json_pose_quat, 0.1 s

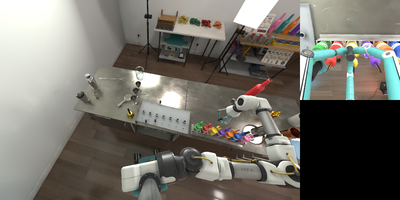R 261 -643 252, 0 0 -100, -82 -57 0, 12, tips 0 -13 198, 11 7 199, -10 6 199. Base. Camera 36 -26 1146, 49 -8 -87, -17 -98 -1
{"arm": {"position": [0.261, -0.643, 0.252], "rotation": [0.001, -0.887, 0.462, -0.001], "gripper": 0.012, "thumb": [0.000, -0.013, 0.198], "index": [0.011, 0.007, 0.199], "middle": [-0.010, 0.006, 0.199]}, "base": [0.000, 0.000, 0.000]}

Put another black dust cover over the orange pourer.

{"arm": {"position": [0.215, -0.690, 0.281], "rotation": [0.000, -0.887, 0.462, -0.001], "gripper": 0.000, "thumb": [0.000, -0.005, 0.196], "index": [-0.002, -0.001, 0.194], "middle": [0.004, 0.000, 0.194]}}
